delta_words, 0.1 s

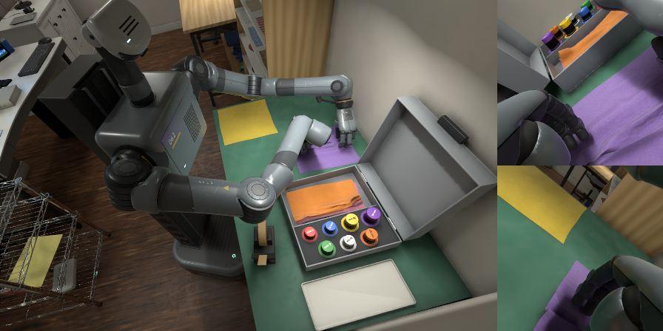R 114 813 665, 0 100 2, -14 -2 99, 33, tips 17 22 123, 26 71 125, 6 72 125, -13 40 66. L 275 812 687, 0 100 -2, -15 2 99, 33, tips 17 -22 123, 26 -72 125, 6 -72 125, -13 -40 67. Base. Camera 1599, -11 80 59, 99 13 0

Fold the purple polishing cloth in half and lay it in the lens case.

R down 8 tipaway 0 open 1t500499500i500500500m500500500r500500499 L right 1 down 8 away 1 open 1t500501500i500501500m500500500r500500500
